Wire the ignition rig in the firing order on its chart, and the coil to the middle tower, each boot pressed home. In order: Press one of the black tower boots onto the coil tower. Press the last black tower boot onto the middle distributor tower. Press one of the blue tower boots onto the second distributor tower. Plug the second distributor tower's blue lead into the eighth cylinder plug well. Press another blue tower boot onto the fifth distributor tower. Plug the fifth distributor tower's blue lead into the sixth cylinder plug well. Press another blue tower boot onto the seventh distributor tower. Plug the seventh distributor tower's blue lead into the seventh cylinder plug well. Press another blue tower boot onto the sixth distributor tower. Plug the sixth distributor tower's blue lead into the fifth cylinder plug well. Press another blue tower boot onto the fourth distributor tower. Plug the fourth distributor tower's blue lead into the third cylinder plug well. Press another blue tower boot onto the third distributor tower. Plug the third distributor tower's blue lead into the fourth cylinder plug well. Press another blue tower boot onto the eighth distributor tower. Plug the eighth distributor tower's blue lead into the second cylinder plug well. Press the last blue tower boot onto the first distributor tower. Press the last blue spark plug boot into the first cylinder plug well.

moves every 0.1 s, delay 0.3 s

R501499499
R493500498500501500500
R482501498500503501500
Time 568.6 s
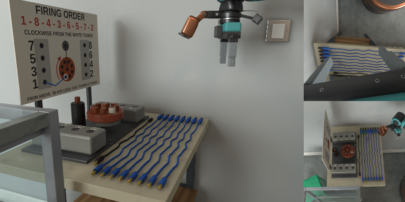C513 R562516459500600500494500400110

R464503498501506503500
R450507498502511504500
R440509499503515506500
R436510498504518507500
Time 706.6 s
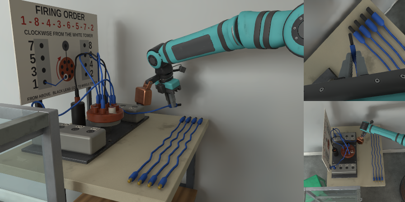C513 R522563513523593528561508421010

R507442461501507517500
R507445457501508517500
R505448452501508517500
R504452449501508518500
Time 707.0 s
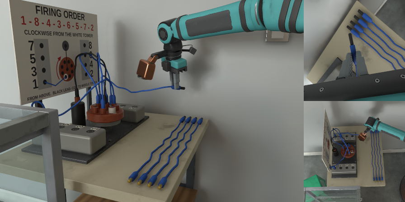C513 R524541504509595528551520416010

R501456445501509518500
R500459443502509518500
R496462441502510518500
R493464439502510518500
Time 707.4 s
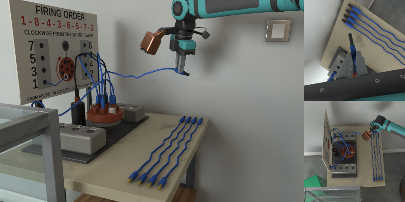C513 R526523489492595530538530412010

R489467439501510518500
R483470438501510518500
R477474440501510519500
R469476442501511519500
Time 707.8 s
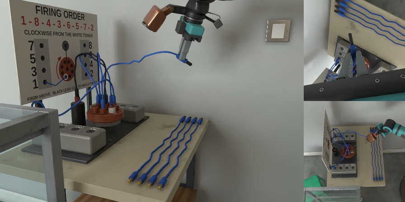C513 R525510469476591534519539410010

R460480447501511519500
R452483453501511519500
R444488463501511519500
R438491471501510518500
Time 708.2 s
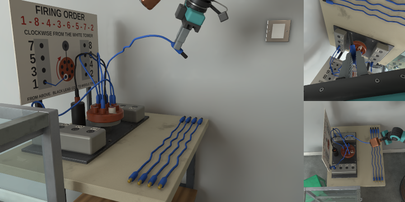C513 R517501449462584540499542409010

R434496479501510518500
R431500486501510517500
R430503491500510517500
R430505496500510516500
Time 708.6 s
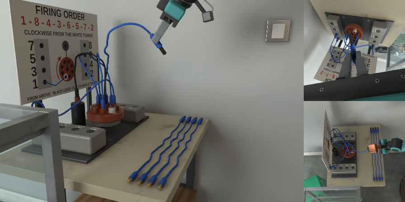C513 R499496435451574547477541412010

R431508499500509515500
R432511502500509515500
R434514504500509515500
R436519506500509514500
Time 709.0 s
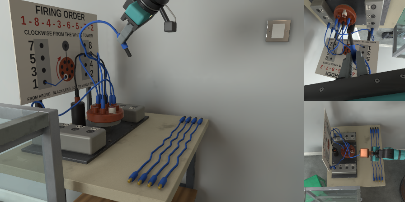C513 R475497432444563553459534416010

R439525508499509513500
R443532510498509513500
R452542511497508512500
R463550512497507511500
